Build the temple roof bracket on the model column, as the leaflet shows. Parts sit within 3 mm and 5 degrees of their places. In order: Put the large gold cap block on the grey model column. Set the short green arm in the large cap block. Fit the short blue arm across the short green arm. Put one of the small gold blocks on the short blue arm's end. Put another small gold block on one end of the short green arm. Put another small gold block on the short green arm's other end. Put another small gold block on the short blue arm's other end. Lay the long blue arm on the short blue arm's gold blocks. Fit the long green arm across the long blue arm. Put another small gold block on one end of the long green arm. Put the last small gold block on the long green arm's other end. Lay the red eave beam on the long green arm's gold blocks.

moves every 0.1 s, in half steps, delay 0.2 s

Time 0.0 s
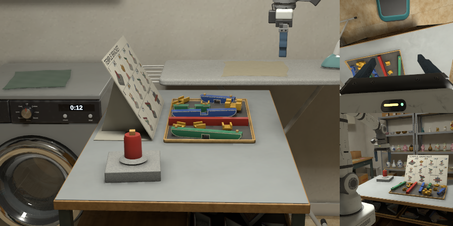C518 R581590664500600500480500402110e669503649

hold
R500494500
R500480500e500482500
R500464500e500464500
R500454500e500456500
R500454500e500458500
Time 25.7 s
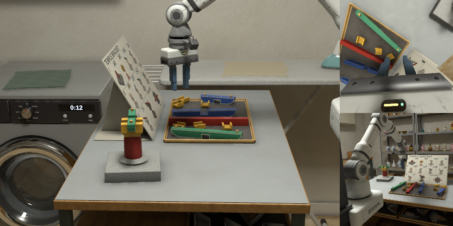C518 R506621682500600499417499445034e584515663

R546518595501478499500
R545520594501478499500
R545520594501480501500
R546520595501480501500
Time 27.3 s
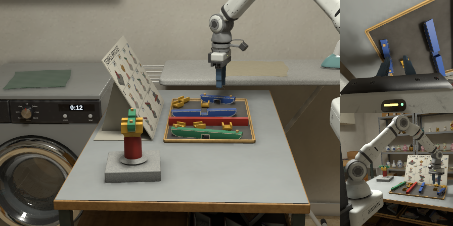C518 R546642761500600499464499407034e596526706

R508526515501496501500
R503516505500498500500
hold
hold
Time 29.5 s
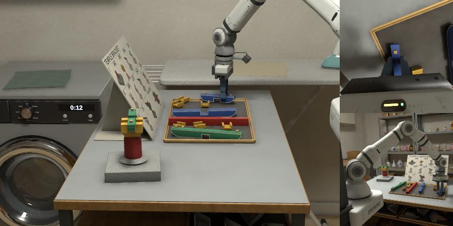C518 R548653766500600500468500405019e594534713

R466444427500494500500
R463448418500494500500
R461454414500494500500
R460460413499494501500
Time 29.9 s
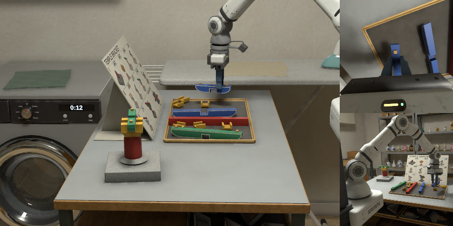C518 R543640754500600500471500404019e595525704

R458464412499494501500
R460466410499494499500
R460468410499494499500
R460470410500494500500
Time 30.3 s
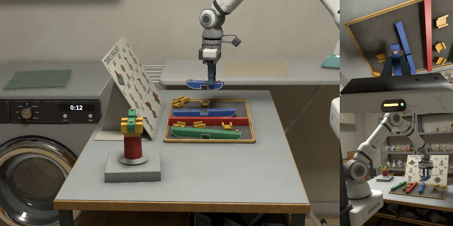C518 R533632735500600500475500403019e594518692

R458472409499494501500
R458472409499494501500
R458472409500494500500
R458472409500494500500
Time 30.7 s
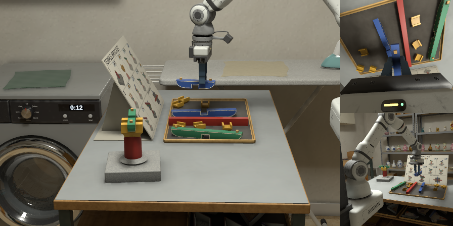C518 R524626715500600500480500402019e592514681

R458476409500494500500
R458478409497494500500
R457478407497494500500
R457478407500494500500
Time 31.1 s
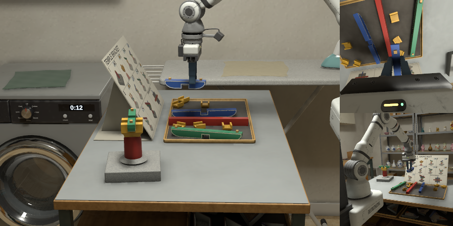C518 R515620695500600501484501401019e590512671

R458478406500494500500
R458480406499494501500
R458480409499494501500
R458482409500494500500
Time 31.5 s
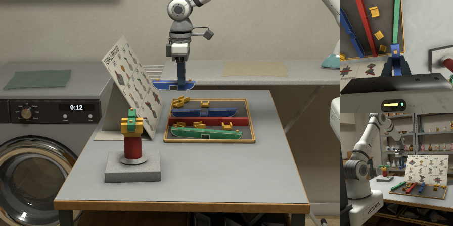C518 R505615675500600500489500401019e587513662

R458482406500494500500
R457484405500494500500
R457484407499494501500
R457486407499494501500
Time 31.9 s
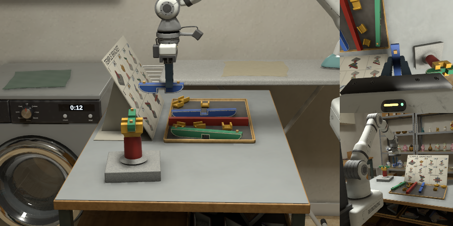C518 R496611655500600501493501400019e582516653

R457488407500494500500
R457490407500494500500
R460494413497494500500
R466498421497494500500
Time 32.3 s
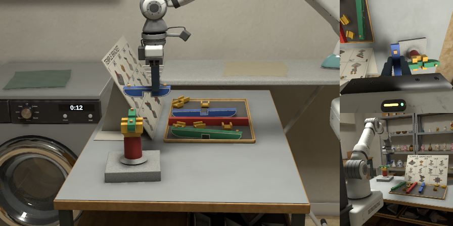C518 R486609635500600501498501400019e576522644

R471504434500496500500
R476510446500496500500
R484518467
R494522486
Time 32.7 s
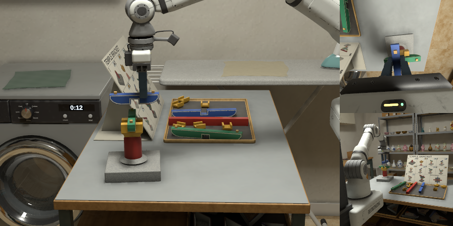C518 R478609619501600500501500400019e569532636

R500514497
hold
hold
R501512501
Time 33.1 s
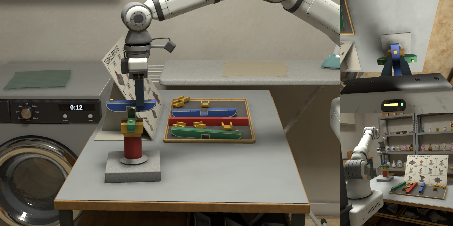C518 R477612616501600500502500400019e566536634

R501526501501500501500
R500532500
R501530499
R500526500
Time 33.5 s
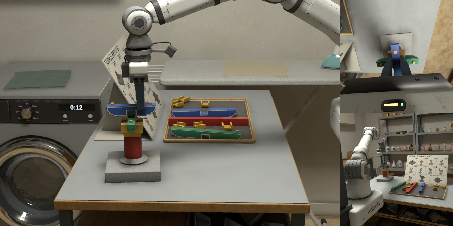C518 R477616616500600500502500400019e566536633

R501520501
R501516501
R500514500
R500510500
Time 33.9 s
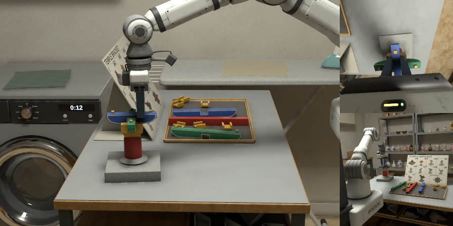C518 R477621616500600500502500400019e565538633

R501506501
R501502501
hold
hold
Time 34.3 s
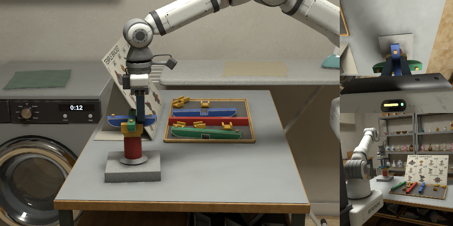C518 R477623616500600500502500400019e565539633

R500500500500500500510
hold
hold
hold
hold
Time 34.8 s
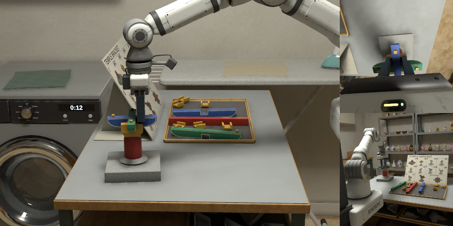C518 R477623616500600500502500400029e565539633

hold
R500476500
R503454503
R512440519500498500500
R522444541500496500500
R533466565500494500500
